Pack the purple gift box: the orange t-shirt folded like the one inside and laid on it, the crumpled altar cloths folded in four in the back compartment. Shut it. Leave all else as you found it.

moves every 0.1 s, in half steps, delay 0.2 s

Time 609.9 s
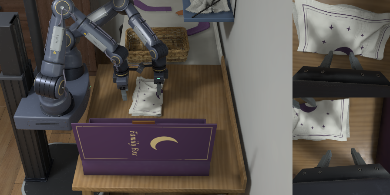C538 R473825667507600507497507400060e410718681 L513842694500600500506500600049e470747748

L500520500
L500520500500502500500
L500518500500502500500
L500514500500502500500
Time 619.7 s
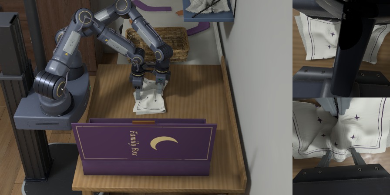C538 R488850698500600500489500401053e425744704 L513843694491600500511501599003e472751747

hold
R498506499500500500493
hold
R498504499
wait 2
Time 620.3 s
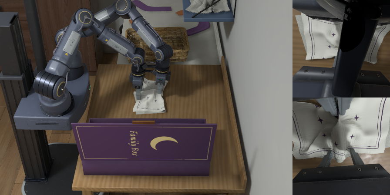C538 R488850698500600500490500401046e425744704 L513843694491600500511501599003e472751747

R496506498
R496506498500500500493
hold
hold
hold
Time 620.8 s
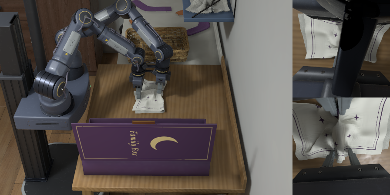C538 R488850698500600500490500401040e425744704 L513843694491600500511501599003e472751747

R498504499500500500493
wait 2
R497506497
R497506497500500500493
hold
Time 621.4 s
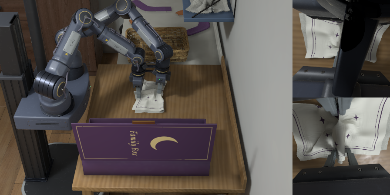C538 R488850698500600500490500401033e425744704 L513843694491600500511501599003e472751747

hold
R498504499
R498506499500500500493
hold
hold
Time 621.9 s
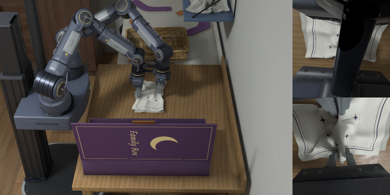C538 R488850698500600500490500401020e425744704 L513843694491600500511501599003e472751747

R496504498
R496504498500500500493
hold
R498506499500500500494
hold
